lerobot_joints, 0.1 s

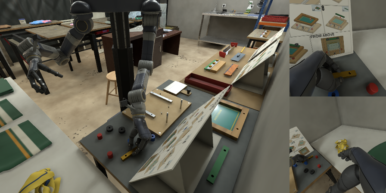R joints 89 47 -64 104 82 -68 29, 481 -302 221, 20 74 -64, 97 -26 0, 96, tips 15 -12 123, 21 106 124, 4 106 125, -13 107 122, -28 104 102. L joints -16 45 4 40 -23 -35 80, 746 57 15, 43 -48 -77, -74 -67 1, 3, tips 14 -33 124, 17 -57 125, 6 -44 66, -10 -40 59, -21 -40 53. Torso joints 620. Base. Camera 1129 81 561, -82 6 -58, 8 100 -1
{"right_j1.pos": 88.5, "right_j2.pos": 47.3, "right_j3.pos": -64.4, "right_j4.pos": 104.2, "right_j5.pos": 81.5, "right_j6.pos": -68.3, "right_j7.pos": 29.4, "right_grip.pos": 100, "right_thumb_x.pos": 15.0, "right_thumb_y.pos": -12.0, "right_thumb_z.pos": 123.1, "right_index_x.pos": 21.1, "right_index_y.pos": 105.7, "right_index_z.pos": 124.2, "right_middle_x.pos": 4.0, "right_middle_y.pos": 106.3, "right_middle_z.pos": 125.3, "right_ring_x.pos": -12.5, "right_ring_y.pos": 106.7, "right_ring_z.pos": 121.6, "right_little_x.pos": -28.1, "right_little_y.pos": 104.4, "right_little_z.pos": 102.2, "left_j1.pos": -15.6, "left_j2.pos": 44.9, "left_j3.pos": 4.4, "left_j4.pos": 40.0, "left_j5.pos": -22.6, "left_j6.pos": -35.2, "left_j7.pos": 79.7, "left_grip.pos": 3, "left_thumb_x.pos": 13.9, "left_thumb_y.pos": -32.6, "left_thumb_z.pos": 123.7, "left_index_x.pos": 16.7, "left_index_y.pos": -56.6, "left_index_z.pos": 125.4, "left_middle_x.pos": 6.3, "left_middle_y.pos": -44.2, "left_middle_z.pos": 66.2, "left_ring_x.pos": -10.0, "left_ring_y.pos": -40.3, "left_ring_z.pos": 58.7, "left_little_x.pos": -21.1, "left_little_y.pos": -39.8, "left_little_z.pos": 53.4, "t1.pos": 619.9, "forward.pos": 0.0, "left.pos": 0.0, "turn_left.pos": 0.0}

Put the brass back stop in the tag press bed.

{"right_j1.pos": 88.5, "right_j2.pos": 47.3, "right_j3.pos": -64.4, "right_j4.pos": 104.2, "right_j5.pos": 81.5, "right_j6.pos": -68.2, "right_j7.pos": 29.5, "right_grip.pos": 100, "right_thumb_x.pos": 14.9, "right_thumb_y.pos": -12.0, "right_thumb_z.pos": 123.1, "right_index_x.pos": 21.1, "right_index_y.pos": 105.6, "right_index_z.pos": 124.3, "right_middle_x.pos": 3.9, "right_middle_y.pos": 106.3, "right_middle_z.pos": 125.3, "right_ring_x.pos": -12.6, "right_ring_y.pos": 106.7, "right_ring_z.pos": 121.6, "right_little_x.pos": -28.2, "right_little_y.pos": 104.3, "right_little_z.pos": 102.2, "left_j1.pos": -15.5, "left_j2.pos": 44.9, "left_j3.pos": 4.4, "left_j4.pos": 39.8, "left_j5.pos": -22.6, "left_j6.pos": -35.0, "left_j7.pos": 79.7, "left_grip.pos": 0, "left_thumb_x.pos": 20.3, "left_thumb_y.pos": -63.9, "left_thumb_z.pos": 109.8, "left_index_x.pos": 22.4, "left_index_y.pos": -25.8, "left_index_z.pos": 108.3, "left_middle_x.pos": 6.3, "left_middle_y.pos": -44.2, "left_middle_z.pos": 63.2, "left_ring_x.pos": -9.5, "left_ring_y.pos": -41.2, "left_ring_z.pos": 57.1, "left_little_x.pos": -21.1, "left_little_y.pos": -40.8, "left_little_z.pos": 51.4, "t1.pos": 619.8, "forward.pos": -0.2, "left.pos": -0.2, "turn_left.pos": 0.0}
